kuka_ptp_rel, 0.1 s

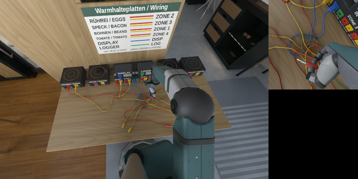R joints -76 50 82 61 -15, 175 473 892, -3 -75 -66, -4 66 -75, 1, tips 18 34 106, 18 56 108, 6 45 63. Torso joints 646. Base. Head 73 62. Camera -41 235 1579, 14 45 -88, 95 -30 0

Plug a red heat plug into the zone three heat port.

PTP_REL {A1 0.15, A2 -0.82, A3 1.05, A4 -2.34, A5 6.99}
GRIP(0.6)
